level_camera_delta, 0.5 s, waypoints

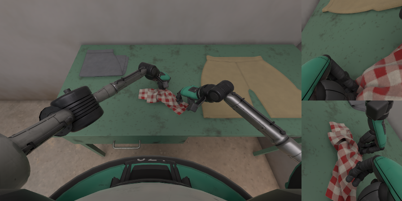R 162 545 328, 3 100 -4, -59 5 80, 36, tips 15 21 125, 24 72 126, 6 72 126, -10 40 66, -21 39 60. L 69 608 475, -3 100 -4, -77 -5 -64, 0, tips 14 -37 126, 21 -51 126, 4 -50 126, -12 -47 122, -27 -49 109. Base. Head 0 56. Camera 1425, 0 84 54, 100 0 0

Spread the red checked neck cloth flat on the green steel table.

R500500500500500500501t500500500i500500500m500500500r500499499l500500499 L496473501500500500500t503475491i499510496m501506497r500500500l500500500 B500500500 E499499
